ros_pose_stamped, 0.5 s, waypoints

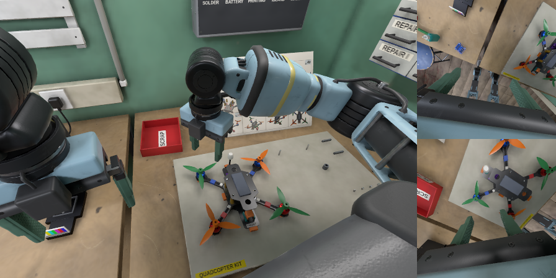R 482 -178 1003, 1 -1 -100, -86 -52 -1, 60. L 359 68 1097, 0 0 -100, 0 -100 0, 110. Base. Head -25 43. Camera 162 -35 1370, 66 -31 -68, -42 -91 0
right_pose: {position: {x: 0.4821, y: -0.1779, z: 1.0033}, orientation: {x: 0.871, y: -0.491, z: 0.006, w: 0.000}}
right_gripper: {position: 0.0596}
left_pose: {position: {x: 0.3593, y: 0.0679, z: 1.0968}, orientation: {x: 1.000, y: 0.001, z: 0.001, w: 0.000}}
left_gripper: {position: 0.1100}
base: {forward: 0.0000, left: 0.0000, turn_left: 0.000}
head: {pan: -0.435, tilt: 0.752}

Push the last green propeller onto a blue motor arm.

right_pose: {position: {x: 0.4746, y: -0.1777, z: 1.0103}, orientation: {x: 0.871, y: -0.491, z: 0.002, w: 0.001}}
left_pose: {position: {x: 0.3595, y: 0.0679, z: 1.0969}, orientation: {x: 1.000, y: 0.001, z: 0.001, w: 0.000}}
base: {forward: 0.0001, left: 0.0000, turn_left: 0.000}
